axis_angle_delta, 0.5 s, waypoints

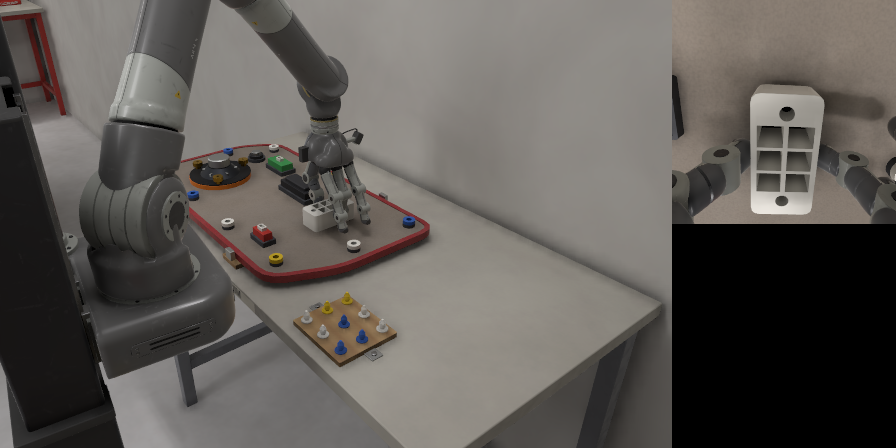R 503 250 928, 0 -3 -100, 11 -99 3, 47, tips 0 -36 175, 30 95 176, 0 34 178, -30 94 176. Base. Camera -52 -757 1516, 43 76 -48, 86 -50 -2

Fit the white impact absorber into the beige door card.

position: 0.0 0.0 -0.1; rotation: 0.43 -0.86 -0.25 0.1; gripper: 5.0; thumb: 0.0 -0.3 0.0; index: 0.0 0.0 0.0; middle: 0.0 0.2 0.0; ring: 0.0 0.0 0.0
base: 0.0 0.0 0.0
